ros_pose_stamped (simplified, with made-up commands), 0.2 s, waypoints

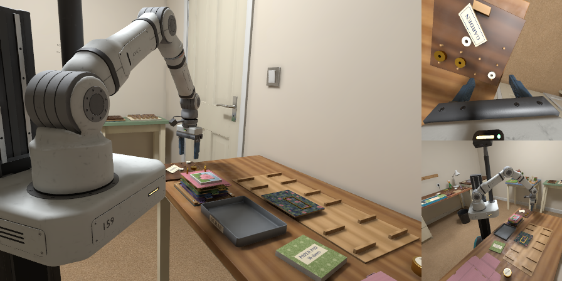R 35 634 52, 0 0 -100, -93 37 0, 77. Base. Camera 477 -403 363, -31 93 -22, 94 32 4
pose: {position: {x: 0.0349, y: 0.6335, z: 0.0516}, orientation: {x: 0.562, y: -0.827, z: -0.002, w: 0.000}}
gripper: {position: 0.0773}
base: {forward: 0.0000, left: 0.0000, turn_left: 0.000}

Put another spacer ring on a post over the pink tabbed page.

pose: {position: {x: 0.0354, y: 0.6327, z: 0.0417}, orientation: {x: 0.563, y: -0.827, z: -0.002, w: 0.000}}
gripper: {position: 0.0248}
base: {forward: -0.0003, left: -0.0001, turn_left: 0.001}
